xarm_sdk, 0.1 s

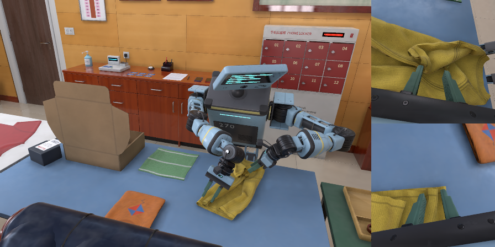R 708 -15 807, 40 -37 -84, -14 -93 34, 31. L 448 137 821, -10 -63 -77, -99 17 -1, 40. Base. Camera 1572 163 1536, -87 -28 -41, -32 95 1
right.set_servo_cartesian([707.5, -15.3, 806.9, 158.1, -24.7, 1.2])
right.set_gripper_position(237)
left.set_servo_cartesian([448.3, 136.6, 821.1, -179.2, -39.7, -100.4])
left.set_gripper_position(309)
base.move(0.0, 0.0, 0.0)

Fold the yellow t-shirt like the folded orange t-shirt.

right.set_servo_cartesian([700.4, -13.1, 830.3, 161.7, -22.5, -0.8])
left.set_servo_cartesian([451.3, 143.8, 850.0, -179.6, -32.3, -100.1])
